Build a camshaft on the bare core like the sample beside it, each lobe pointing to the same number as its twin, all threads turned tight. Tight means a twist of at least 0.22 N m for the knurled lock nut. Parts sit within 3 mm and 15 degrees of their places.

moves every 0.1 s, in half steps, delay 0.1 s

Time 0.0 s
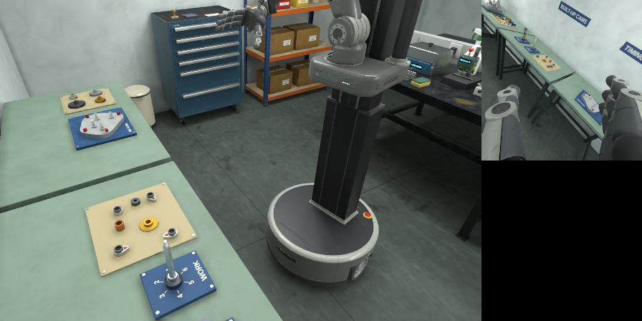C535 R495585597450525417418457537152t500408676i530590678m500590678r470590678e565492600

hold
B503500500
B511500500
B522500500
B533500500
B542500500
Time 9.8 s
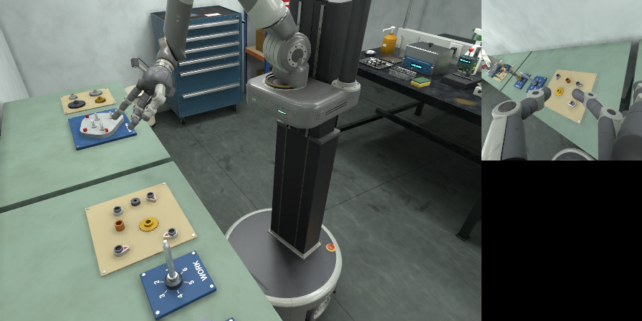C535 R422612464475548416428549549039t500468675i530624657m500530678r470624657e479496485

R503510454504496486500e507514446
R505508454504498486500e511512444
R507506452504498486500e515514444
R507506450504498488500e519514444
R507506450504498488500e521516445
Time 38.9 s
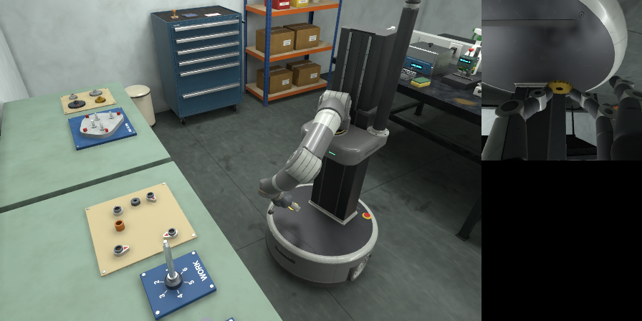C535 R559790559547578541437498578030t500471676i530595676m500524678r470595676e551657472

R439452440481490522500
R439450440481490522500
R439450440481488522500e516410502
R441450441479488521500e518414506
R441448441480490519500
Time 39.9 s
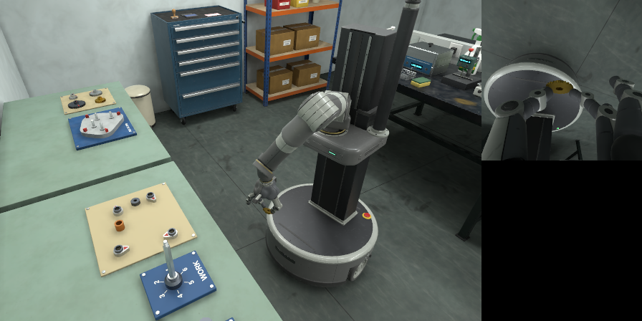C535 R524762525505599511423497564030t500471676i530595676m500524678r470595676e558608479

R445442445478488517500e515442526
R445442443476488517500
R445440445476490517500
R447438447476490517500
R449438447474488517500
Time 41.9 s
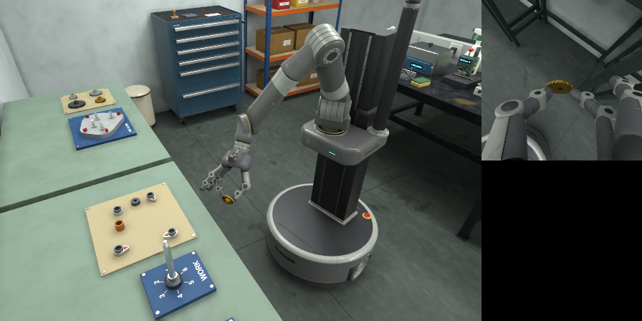C535 R484706485472580447409495541030t500471676i530595676m500524678r470595676e563573509

hold
hold
R500496500
R500488500e504490496
R500478502e502480494
R500472500e500472496
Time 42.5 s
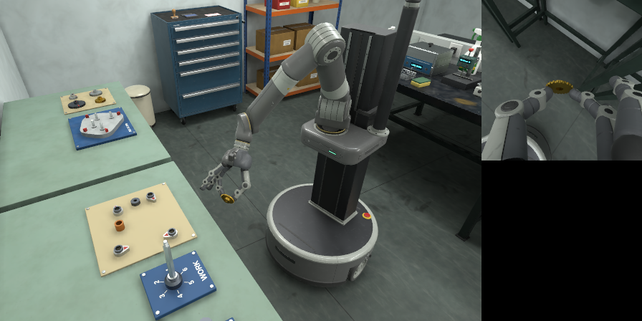C535 R484703485472580447409495541030t500471676i530595676m500524678r470595676e563571508

R500466500e500464500
R500458500e502458502
R500452502e506454506
R500454502e506456506
R500460500e502460502
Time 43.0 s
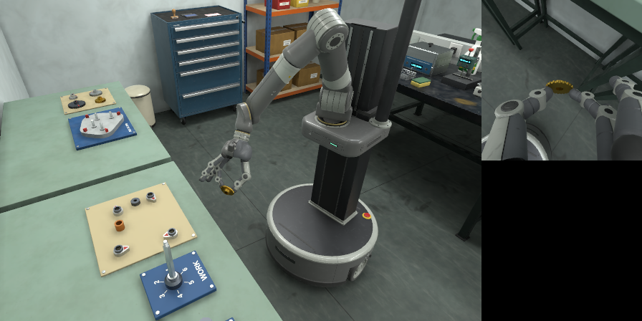C535 R484692485472580447409495541030t500471676i530595676m500524678r470595676e564560509

R500462500e500460500
R500460500e500460500
R500458500e502460500
R500462500e500462500
R500464500e498462500
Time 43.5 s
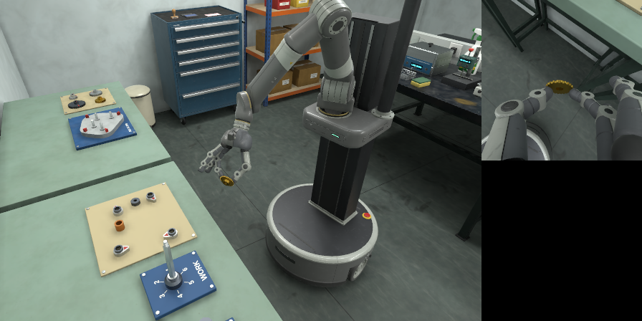C535 R484681485472580447409495541030t500471676i530595676m500524678r470595676e564549509

R500460500e500460500
R500460500e500460500
R500462500e500462500
R500464500e500462500
R500462500e500462500
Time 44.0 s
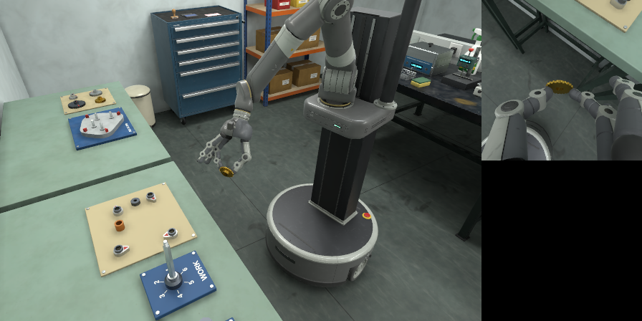C535 R484670485472580447409495541030t500471676i530595676m500524678r470595676e564538509

R500462502e500462500
R500462500e500462500
R500462500e500462500
R500462500e500462500
R500462500e500462498
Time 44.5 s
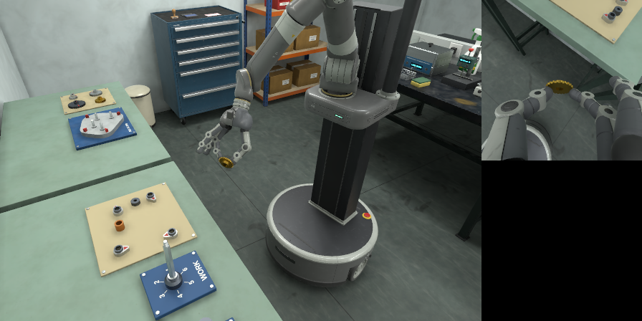C535 R484661485472580447409495541030t500471676i530595676m500524678r470595676e564530509

R500460500e500460500
R500458500e502458502
R500462502e500460500
R500462500e500462498
R500462500e500462498
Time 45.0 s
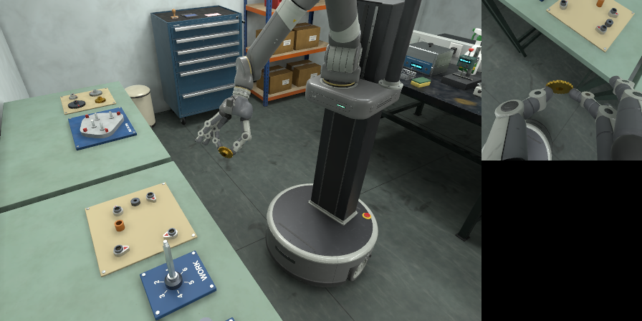C535 R484649485472580447409495541030t500471676i530595676m500524678r470595676e564517509

R500460500e500460500
R500460502e500460502
R500462500e500460500
R500460500e500460500
R500460500e500460500
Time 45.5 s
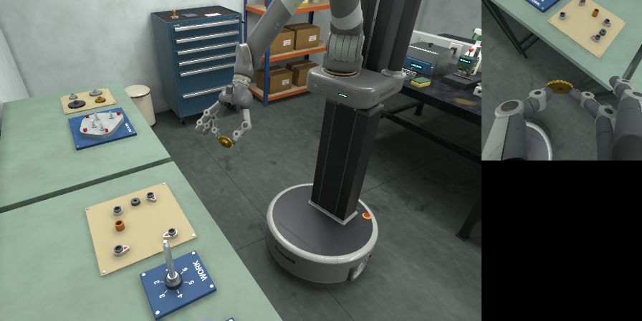C535 R484638485472580447409495541030t500471676i530595676m500524678r470595676e564506509

R500464500e498462498
R500470500e494466494
R500478500e494474492
R500488500e498486496
hold
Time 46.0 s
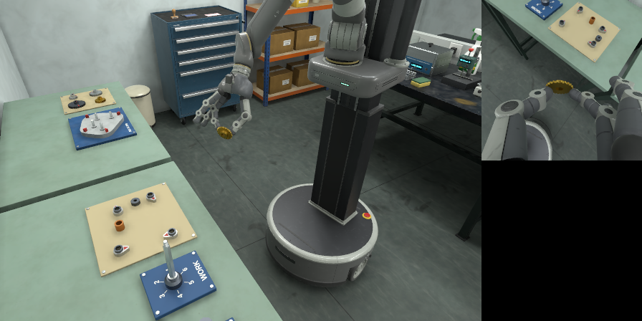C535 R484631485472580447409495541030t500471676i530595676m500524678r470595676e563499508

hold
B501500500
B507500500
R500498500 B517500500
B528500500
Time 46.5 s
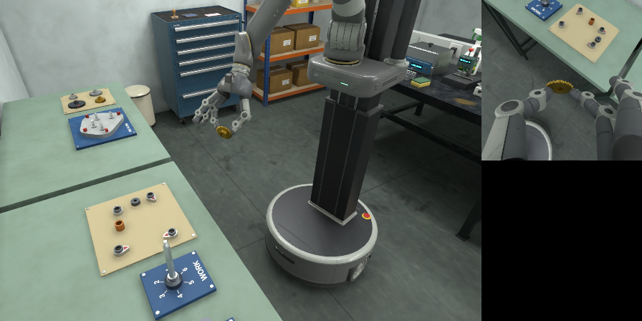C535 R482631483472580446409495541030t500471676i530595676m500524678r470595676e560498506

B538500500
B547500500
B555500500
B560500500
B564500500
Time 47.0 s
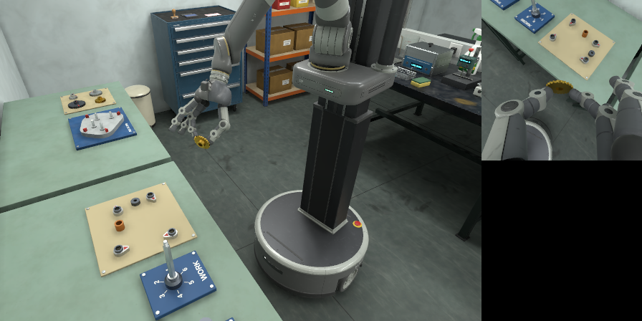C535 R461631465472580447409495541030t500471676i530595676m500524678r470595676e540498488

B565500500
B564500500
B562500500
B558500500
B552500500
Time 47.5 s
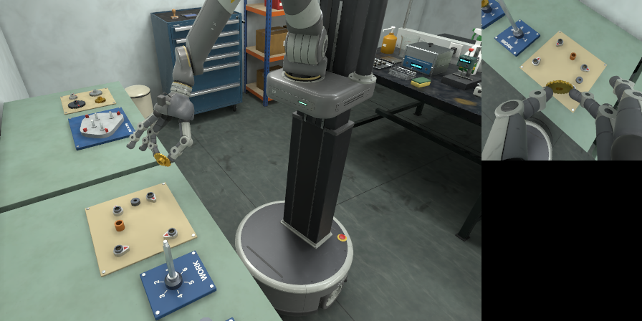C535 R435631442472580447409495541030t500471676i530595676m500524678r470595676e514498465

B544500500
B535500500
B525500500
B514500500
hold
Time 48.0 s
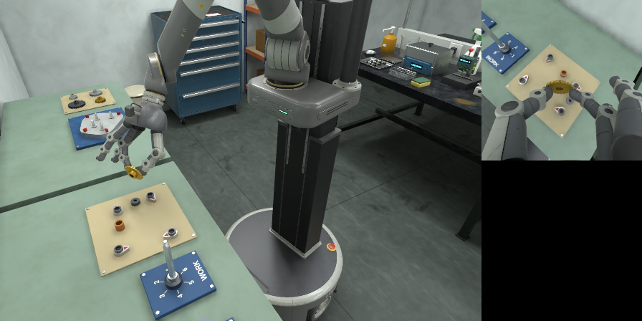C535 R422631431472580447409495541030t500471676i530595676m500524678r470595676e501498454

hold
hold
hold
hold
hold
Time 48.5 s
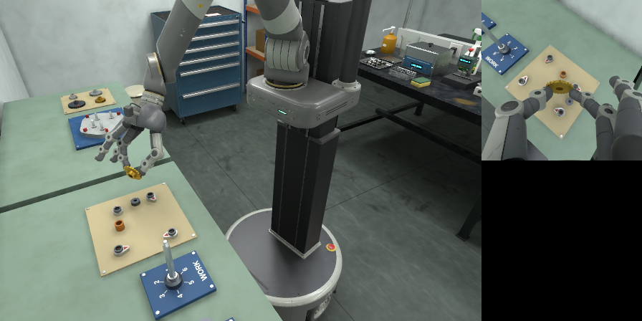C535 R422631431472580447409495541030t500471676i530595676m500524678r470595676e501498454

R500508496496500504500
R500518492490500506500
R500530488482502512500
R498540488474502517500
R496556486471502521500
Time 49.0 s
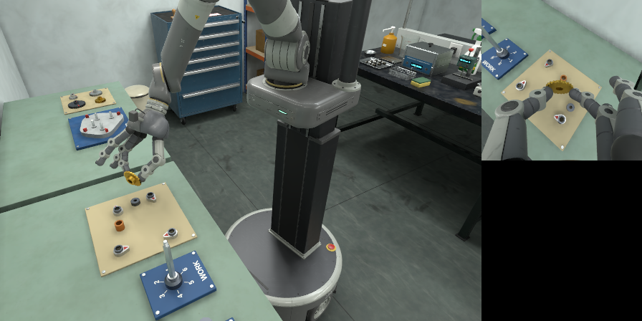C535 R422637428465570437410493542030t500471676i530595676m500524678r470595676e494506449

R496568486471502521500
R498572488469500521500
R498570494469500521500
R498562498471500521500
R500554500474500519500
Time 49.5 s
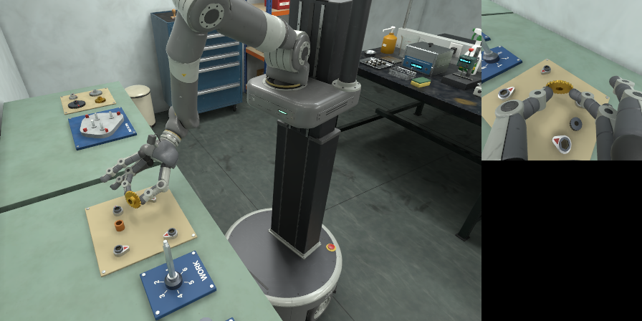C535 R421655425453543423412486545030t500471676i530595676m500524678r470595676e472536440

R502544502482500514500
R502536502490500506500
R502528500494500502500
R502522500
R500516502
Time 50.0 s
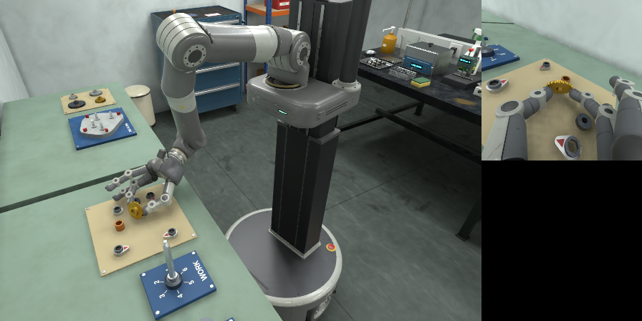C535 R421664425451532419413484547030t500471676i530595676m500524678r470595676e464553440

R502510504
R504506506
R506504508
R504502506
R502502506
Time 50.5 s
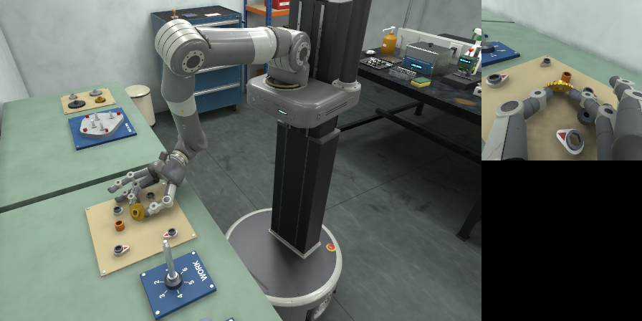C535 R422666427451532419413485547030t500471676i530595676m500524678r470595676e463554441

R502502504
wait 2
Rt500510496i500502499m500484494r500503499
Rt500501499i500514493m500496498r500514493
Rt500491500i500519490m500510500r500524485
Rt500487500i500524484m500515500r500521486
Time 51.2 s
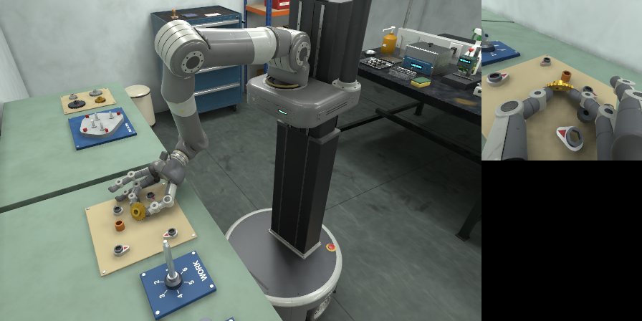C535 R422666427451532419413485547030t500471675i530603672m500524677r470603673e462555441

Rt500487500i500518487m500516501r500515489
Rt500492500r500509492
Rm500504500
Rt500499500m500501500r500503497
R500494500
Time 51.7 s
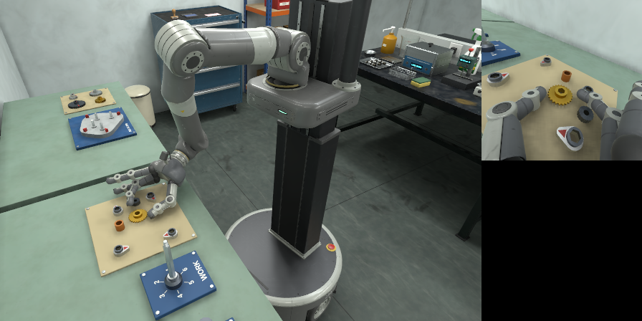C535 R422666427451532419413485547058t500458675i530625657m500540678r470623658e462555441

R500482500
R500472500502500498500
R500468500504500496500
R500466498510502492500
R498464498518502484500
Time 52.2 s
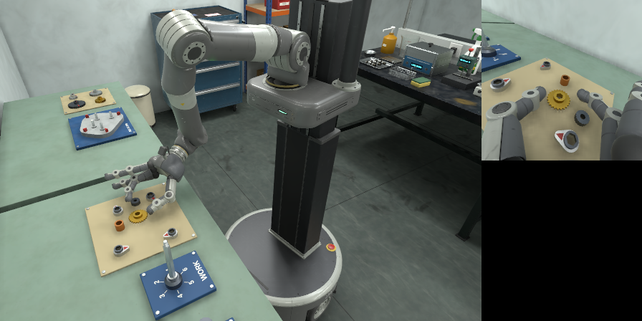C535 R422661427451534420413485547058t500458675i530625657m500540678r470625656e465548441

R500464498523502479500
R498464498527504477500
R498468498529504477500
R498472498527504477500
R498478500522502481500
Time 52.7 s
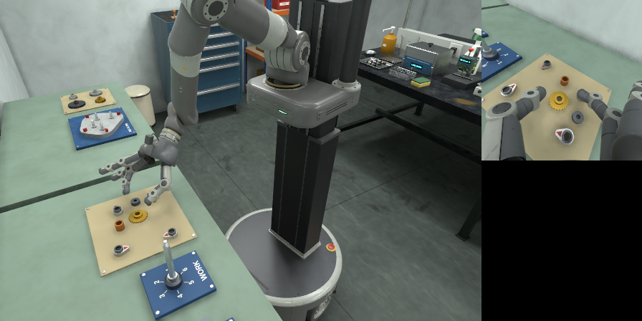C535 R422651427459561432412493547058t500458675i530625657m500540678r470625656e483520442

R498486500516502486500
R498492500510500492500
hold
hold
hold
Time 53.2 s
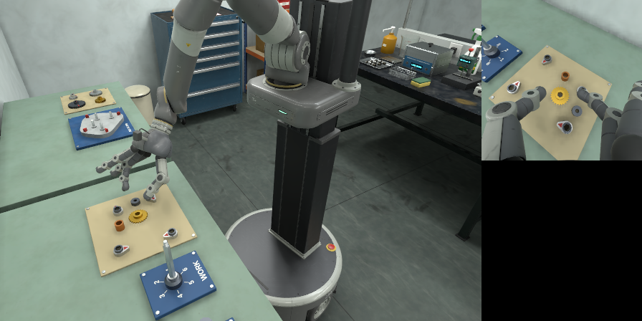C535 R422649427465571439412497547058t500458675i530625657m500540678r470625656e488514444

Re504506490
Re515516474
Re523526461
Re527532455
Re529536455
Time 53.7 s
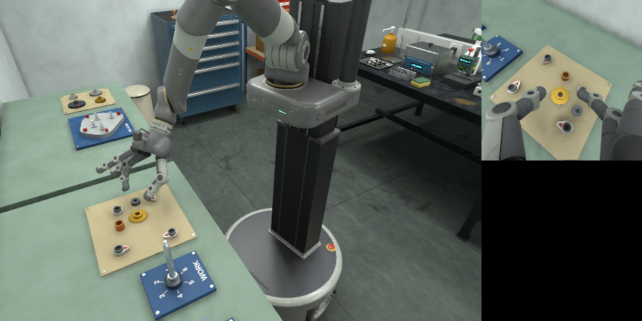C535 R422649427465571439412497547058t500458675i530625657m500540678r470625656e490517439

R500502500e531540455
Re531542455
Re531546455
Re531548457
Re531552459
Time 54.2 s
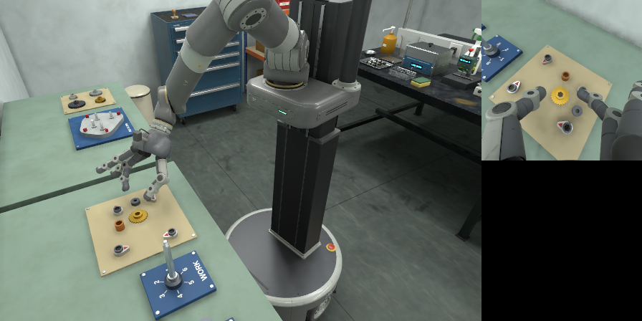C535 R422649427465571439412497547058t500458675i530625657m500540678r470625656e500530425

Re531556461
Re533558463
Re533562465
Re531562469
Re531568471
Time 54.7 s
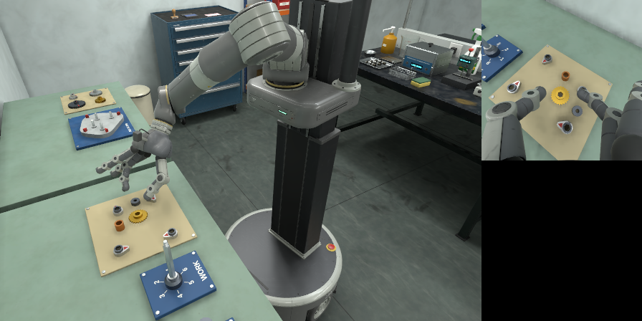C535 R422649427465571439412497547058t500458675i530625657m500540678r470625656e507543416

Re533572473
Re529572479
Re530574481
Re528576485
Re522570491
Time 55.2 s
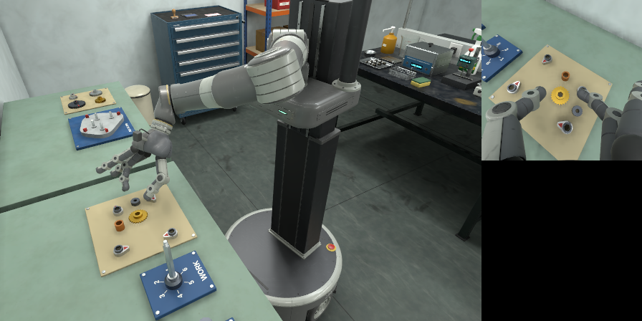C535 R422649427465571439412497547058t500458675i530625657m500540678r470625656e517567409

hold
hold
R498498502
hold
hold
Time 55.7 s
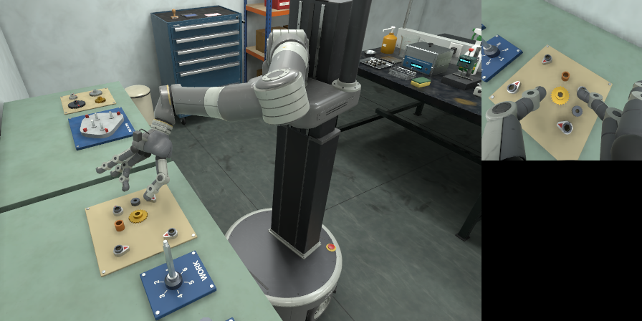C535 R422649427465571439412497547058t500458675i530625657m500540678r470625656e519571409

R496512494506502496500t500503500m500497500
R490524488512504490500t500506500m500495500
R488532484514504488500t500504500i500499501m500494499r500499502e510522498
R490536486512504488500i500499500m500498500r500500501
R494532492508502492500t500504500m500496500
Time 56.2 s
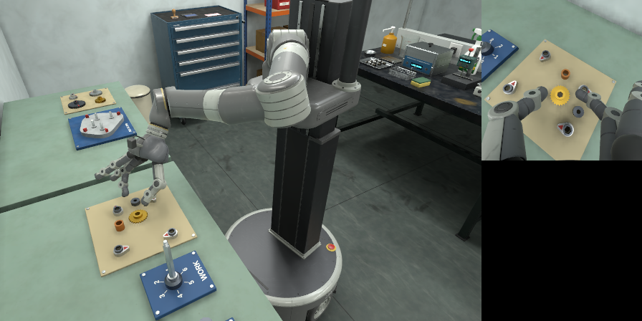C535 R420655424469578446413499549050t500462676i530624657m500535677r470625657e520575408

R498522496t500504500i500501499
R500512498t500504500m500496500
R500506498i500504496m500496500
R500502500t500508498i500500499m500488497r500498502
Rt500502500i500503497m500498500r500501499
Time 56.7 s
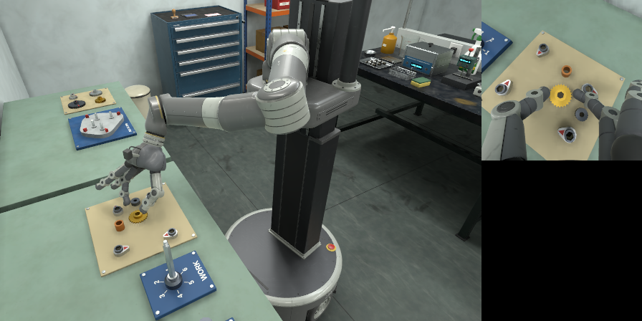C535 R419659423470580448413500549041t500466676i530621660m500530678r470623658e520577408

Rt500507499i500502498m500492498r500499501
Rt500498501i500508493m500505502r500502498
R500502500i500505496
R500514500r500503497
R500526500i500502498
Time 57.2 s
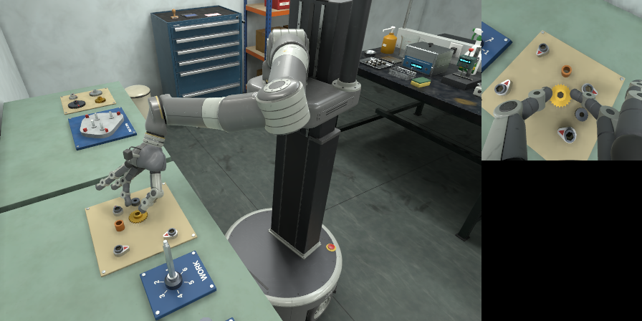C535 R419660423470580448413500549036t500469675i530623658m500528678r470622660e520578408

R500530500
R500526500r500504496e498522502
R500518500e504520500
R500510500
R500504500
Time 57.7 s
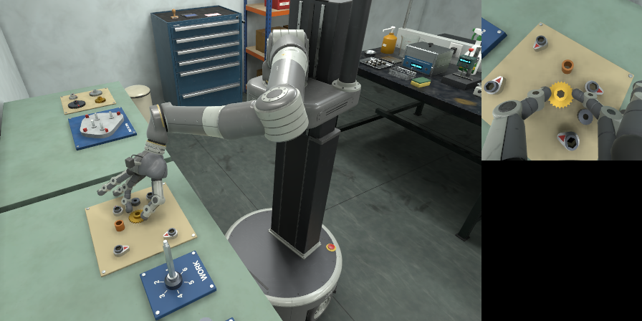C535 R419666423470580448413500549038t500468676i530625657m500530678r470622659e519582409

hold
hold
hold
Rt500508500m500491500r500503498
Rt500511500m500488500
Rt500512500m500488500
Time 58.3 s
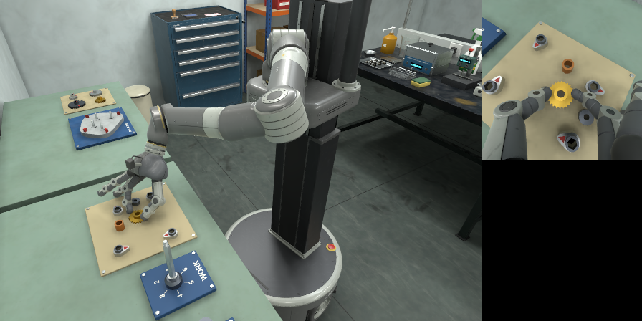C535 R419667423470580448413500549029t500472676i530625657m500525679r470623658e519582409

Rt500501499m500496498r500501499
Rt500506497i500495504m500487494r500496504
Rt500511495i500493506m500479491r500493506
Rt500514495i500493506m500477491r500493506
R500498500i500492506r500492506
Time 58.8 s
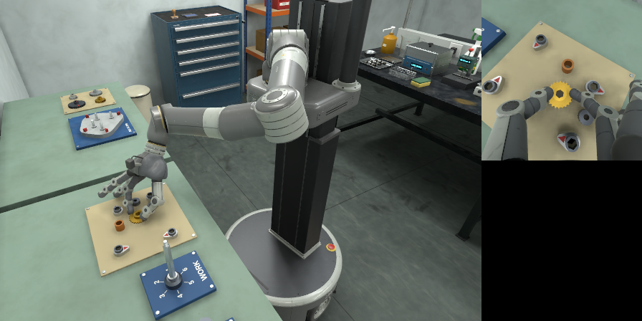C535 R419667423470580448413500549029t500472676i530620661m500525679r470620661e519582409

R500494500i500492506r500492506
R500492500i500492506r500492506
R500490500i500492505r500492505
R500486500i500492505r500492505
R502478498i500492505r500492505
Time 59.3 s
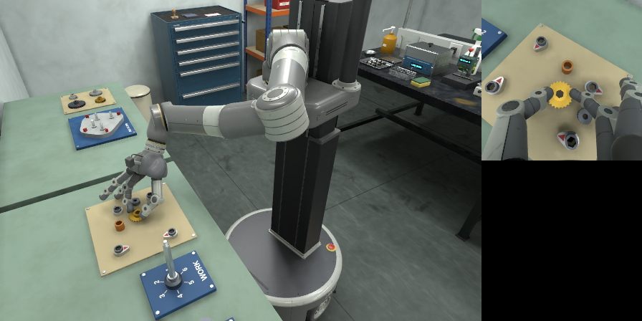C535 R419664423470580448413500549029t500472676i530607670m500525679r470608670e519581408

R506468492i500492504r500492505
R512454482i500494503r500493504
R521442467500498500500
R531436451500496500500i500496502e556464497
R540434439500496500500i500496502r500498501e570466500
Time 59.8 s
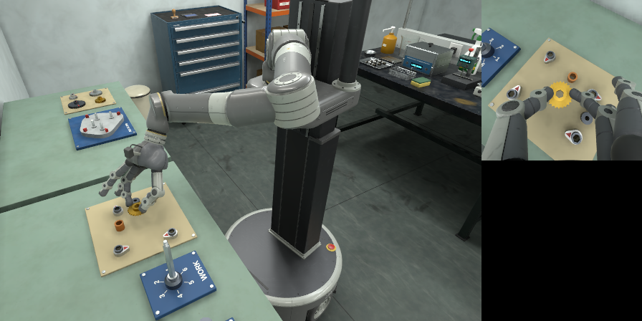C535 R423653418471580447413500548029t500472676i530599674m500525679r470600674e525573408

R544438431500496500500e574466504
R546442427500494500500e576470506
R548446423500492500500
R548450423500492500500
R548456423498492500500e562484514
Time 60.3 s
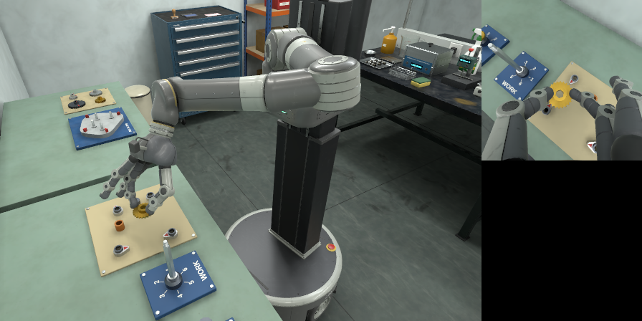C535 R437636396474580446410500543029t500472676i530596676m500525679r470598675e549563409

R550458421498492500500e560490515
R552462419e562494518
R552466417500496500500e560498517
R548476423e550504515
R540488437498498500500e536514511
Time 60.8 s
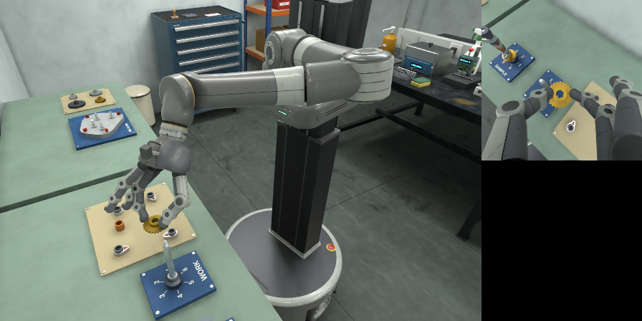C535 R449626375476580445408500539029t500472676i530596676m500525679r470598675e563562413

R529498457498498500500
R517502474
R508506486
R502506494
R500504498
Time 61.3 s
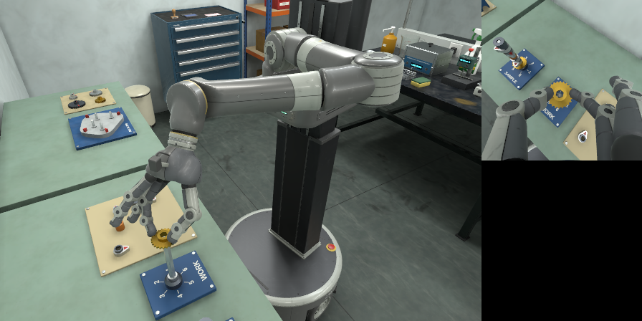C535 R455627366477580444408500538029t500472676i530596676m500525679r470598675e569565415

hold
hold
hold
R500502502502502500500
R500508504
R500512502
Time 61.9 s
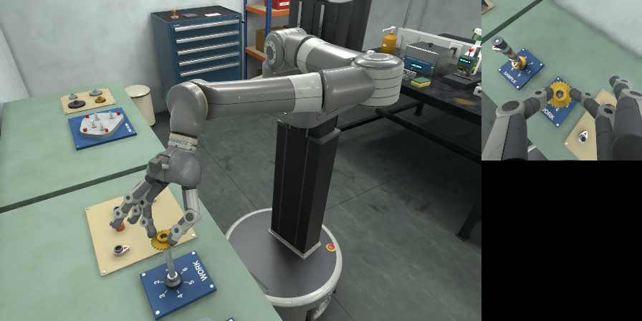C535 R455628366476580445408500539029t500472676i530596676m500525679r470598675e569566415

R500514502
R500518500
R500524500
R498532500
R498540502e500532498
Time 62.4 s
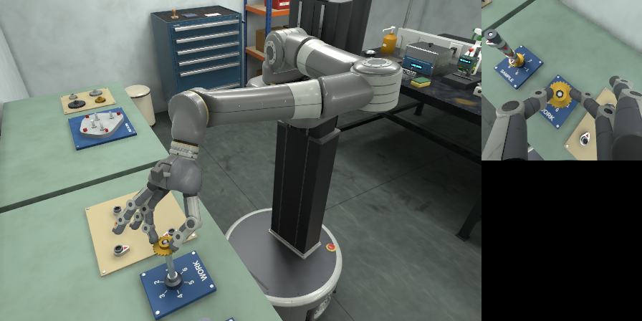C535 R455634366476580445408500539029t500472676i530596676m500525679r470598675e569569414

R500548500e500540498
R500554500
R498556502
R498558502
R500554502e500542502
